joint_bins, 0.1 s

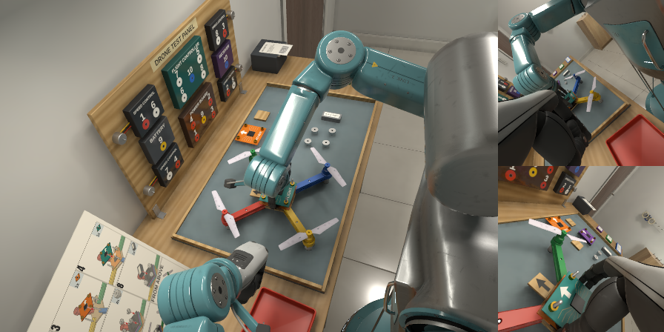R joints 123 3 -117 96 98 -101 167, 487 -85 70, 1 -2 -100, 15 -99 2, 77, tips 16 1 125, 21 93 126, 4 93 125. L joints 135 71 -106 128 124 -61 -33, 396 194 182, 0 0 -100, -8 100 0, 0, tips 21 -44 80, 17 -47 124, 6 -43 74. Torso joints 171. Base. Camera 234 378 778, 38 -54 -75, -88 -47 -11

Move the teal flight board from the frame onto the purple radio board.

129 128 129 128 129 127 128 165 128 128 128 128 128 128 128 128 128 128 128 128 128 128 128 128 0 128 128 128 128 128 128 128 128 128 128 128 128 128
